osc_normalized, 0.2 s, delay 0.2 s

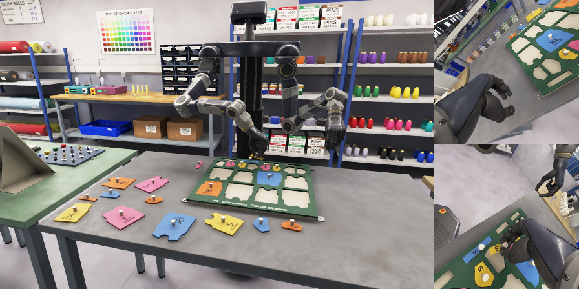R 395 105 72, 5 -4 -100, -33 94 -6, 3, tips 16 36 124, 24 56 126, 6 52 126, -10 42 58, -21 41 53. L 342 420 118, 0 0 -100, -100 0 0, 21, tips 15 -28 125, 23 -65 125, 6 -65 125, -10 -41 66, -21 -39 60. Base. Camera 1535 224 513, -91 -25 -33, -26 97 -1

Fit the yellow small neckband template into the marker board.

[-0.055, 0.134, -0.023, -0.003, -0.006, 0.183, 1.00, -0.006, -0.002, 0.005, 0.000, -0.007, -0.005, 0.000, 0.000, 0.000, 0.000, 0.000, 0.000, 0.000, 0.000, 0.000, 0.000, 0.000, 0.000, 0.000, 0.000, 0.000, 0.56, 0.000, 0.000, 0.000, 0.000, 0.000, 0.000, 0.000, 0.000, 0.000, 0.000, 0.000, 0.000, 0.000, 0.000, 0.000, 0.000, 0.000, 0.000]
